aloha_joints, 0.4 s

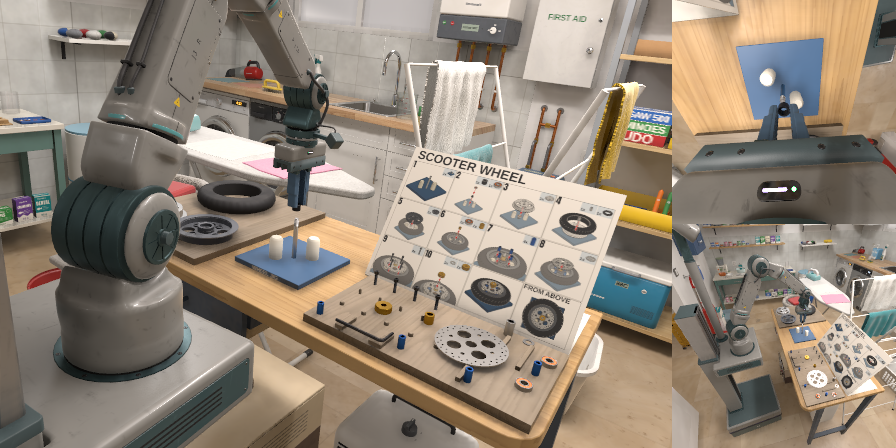R joints -13 25 -6 106 4 50 -80, 538 68 147, 0 0 -100, -100 9 0, 17. Torso joints 550. Base. Camera -304 -491 482, 82 45 -35, 51 -85 10
[-0.231, 0.433, -0.112, 1.849, 0.063, 0.864, -1.390, 0.15, 0.550, 0.000, 0.000, 0.000]

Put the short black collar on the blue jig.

[-0.221, 0.471, -0.104, 1.855, 0.065, 0.821, -1.403, 0.00, 0.550, 0.000, 0.000, 0.000]
